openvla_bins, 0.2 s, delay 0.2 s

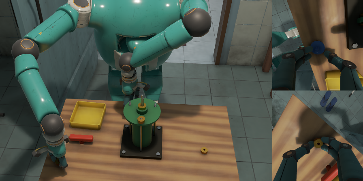R -286 261 1245, -9 64 76, -59 -65 48, 17, tips 0 -17 145, 12 18 146, -12 16 146. L -19 50 1426, 5 67 74, -37 70 -61, 32, tips 0 26 145, 12 -21 146, -12 -24 147. Base. Camera 1049, -1 -74 -67

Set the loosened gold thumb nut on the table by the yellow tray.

128 128 128 121 131 125 63 128 122 128 128 134 128 128 134 128 128 97 99 126 161 161 70 128 128 128 128 128 128 128 128 128 128 128 128
